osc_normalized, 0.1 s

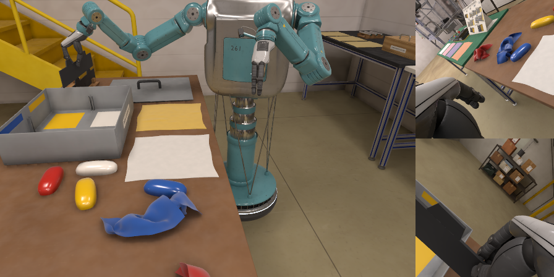R 360 -692 204, 0 0 -100, 27 -96 0, 0, tips 15 39 124, 22 51 125, 4 52 125. L 521 67 212, 0 0 -100, -100 0 0, 96, tips 15 12 123, 21 -106 124, 4 -106 125. Base. Camera 1447 83 510, -86 -17 -48, -19 98 0

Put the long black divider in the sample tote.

[0.095, 0.053, 0.000, 0.000, 0.000, 0.000, 1.00, 0.000, 0.000, 0.000, 0.000, 0.000, 0.000, 0.000, 0.000, 0.000, 0.000, 0.000, 0.000, 0.000, 0.000, 0.000, -1.00, 0.000, 0.000, 0.000, 0.000, 0.000, 0.000, 0.000, 0.000, 0.000, 0.000, 0.000, 0.000]
